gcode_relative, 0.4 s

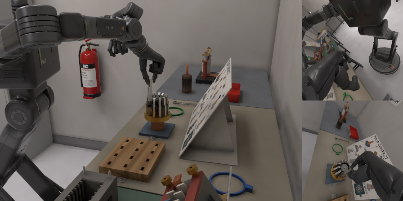R 501 -113 1123, 1 1 -100, 72 69 1, 4, tips 15 34 124, 16 60 125, 7 45 63, -10 43 56, -22 42 51. L 339 172 1151, 0 0 -100, 51 86 0, 30, tips 16 -16 107, 16 -78 108, 6 -43 74, -10 -40 66, -21 -39 59. Base. Camera 554 -1136 1430, -5 93 -36, 100 5 -1

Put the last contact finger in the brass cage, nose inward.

T1 G91 G1 X0.1 Y-1.7 Z-7.6 A0.0 B0.0 C0.0 S0.0
T2 G91 G1 X-0.4 Y-1.3 Z0.3 A0.0 B0.0 C0.0 S29.7
